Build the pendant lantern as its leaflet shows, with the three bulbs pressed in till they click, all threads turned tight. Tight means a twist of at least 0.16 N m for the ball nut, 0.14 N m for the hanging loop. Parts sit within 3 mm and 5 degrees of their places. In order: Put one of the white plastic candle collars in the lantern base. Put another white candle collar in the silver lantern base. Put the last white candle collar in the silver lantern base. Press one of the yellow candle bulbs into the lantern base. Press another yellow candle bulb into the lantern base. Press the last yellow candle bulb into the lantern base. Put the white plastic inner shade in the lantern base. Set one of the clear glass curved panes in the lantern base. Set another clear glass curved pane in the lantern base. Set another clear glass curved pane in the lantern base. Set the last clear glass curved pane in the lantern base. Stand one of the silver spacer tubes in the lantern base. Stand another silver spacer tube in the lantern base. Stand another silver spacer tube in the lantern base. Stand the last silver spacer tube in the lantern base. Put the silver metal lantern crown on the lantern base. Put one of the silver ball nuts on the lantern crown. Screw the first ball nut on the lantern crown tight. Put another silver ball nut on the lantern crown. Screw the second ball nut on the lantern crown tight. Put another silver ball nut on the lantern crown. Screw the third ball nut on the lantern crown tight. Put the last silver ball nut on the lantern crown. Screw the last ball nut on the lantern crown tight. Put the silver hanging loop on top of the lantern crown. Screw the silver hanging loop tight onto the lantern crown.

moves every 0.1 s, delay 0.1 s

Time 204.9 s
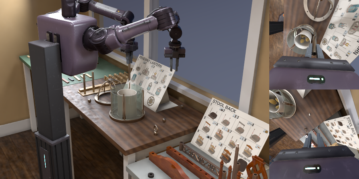C523 R557661702500600500600500500018e533575633 L494671767500600499570500571013e423578775

hold
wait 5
L498506499
L498511499501499500500
L498510500501494500500
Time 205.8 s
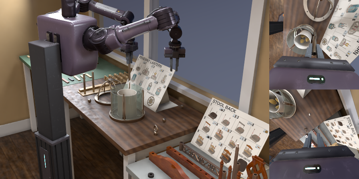C523 R557661702500600500600500500018e533575633 L494672767500600499570500571013e423578775

L498507500500488500500
L498506499500476500500
L498505500500466500500
L498504500500467500500
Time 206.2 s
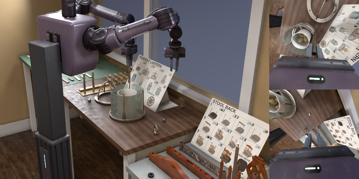C523 R557661702500600500600500500018e533575633 L494676766500600500553500585013e424582776

L497504500500473500500e503504499
L497502500500485500500e504499497
hold
hold
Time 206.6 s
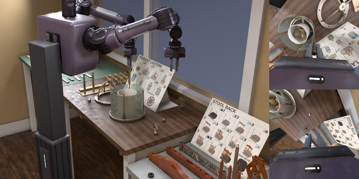C523 R557661702500600500600500500018e533575633 L494678767500600500517500599013e424585777

hold
L498515499
L498532499
L498543500
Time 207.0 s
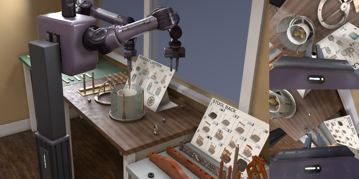C523 R557661702500600500600500500018e533575633 L494685766500600500517500599013e425589777

L498549500e512527496
L497551499e513529493
L497548499e511530494
L498539499e511526493
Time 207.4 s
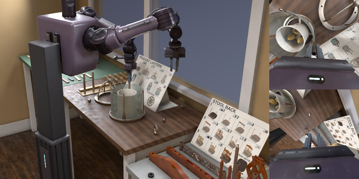C523 R557662702500600500600500500018e533575633 L494705767500600500517500599013e428598776

L497528500
L497519500
L497512499
L498506499
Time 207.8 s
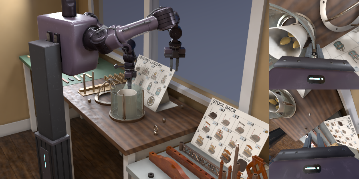C523 R557661702500600500600500500018e533575633 L494716767500600500517500599013e431606774

hold
hold
hold
L497501500500499500511
